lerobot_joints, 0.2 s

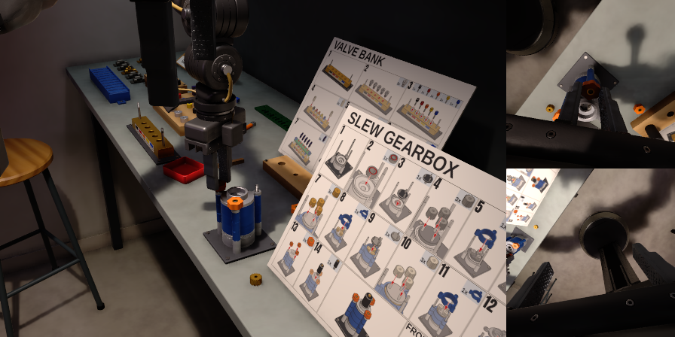R joints 141 6 -96 111 -68 47 -144, 367 -19 444, 0 0 -100, -25 -97 0, 110. L joints 103 61 -120 126 -71 -6 113, 392 388 120, 0 0 -100, 64 77 0, 25. Torso joints 786. Camera 385 -447 567, 7 89 -46, 100 -9 -1
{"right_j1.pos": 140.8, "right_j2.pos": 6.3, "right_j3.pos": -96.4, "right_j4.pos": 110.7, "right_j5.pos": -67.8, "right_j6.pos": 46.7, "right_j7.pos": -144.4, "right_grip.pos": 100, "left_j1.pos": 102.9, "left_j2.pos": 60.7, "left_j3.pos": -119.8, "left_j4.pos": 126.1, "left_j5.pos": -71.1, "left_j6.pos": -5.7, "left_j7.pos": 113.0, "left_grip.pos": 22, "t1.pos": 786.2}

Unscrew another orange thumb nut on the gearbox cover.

{"right_j1.pos": 141.5, "right_j2.pos": 6.1, "right_j3.pos": -96.4, "right_j4.pos": 109.8, "right_j5.pos": -68.2, "right_j6.pos": 47.6, "right_j7.pos": -145.2, "right_grip.pos": 100, "left_j1.pos": 105.4, "left_j2.pos": 60.6, "left_j3.pos": -122.1, "left_j4.pos": 126.5, "left_j5.pos": -70.4, "left_j6.pos": -4.9, "left_j7.pos": 133.4, "left_grip.pos": 0, "t1.pos": 779.9}
